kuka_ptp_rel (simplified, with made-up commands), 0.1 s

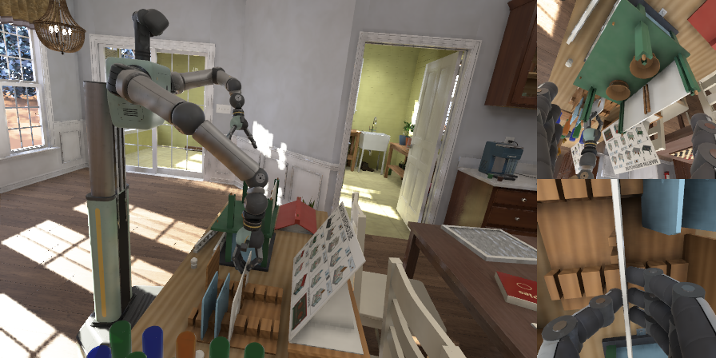R joints 75 41 -124 47 -51 20 -65, 551 -491 146, -7 1 -100, -98 16 7, 0, tips 0 -11 144, 23 7 146, 0 7 147, -23 7 146. L joints 112 45 -112 122 -50 6 10, 496 82 467, 16 -42 -89, 93 36 -1, 126, tips 0 76 145, 23 -74 147, 0 -74 147, -23 -74 147. Torso joints 919. Base. Camera 527 -1390 709, 8 96 -27, 99 -6 9

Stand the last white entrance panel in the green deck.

R: PTP_REL {A1 2.18, A2 1.66, A3 0.29, A4 3.00, A5 -1.59, A6 -1.09, A7 0.13}
L: GRIP(126.0)
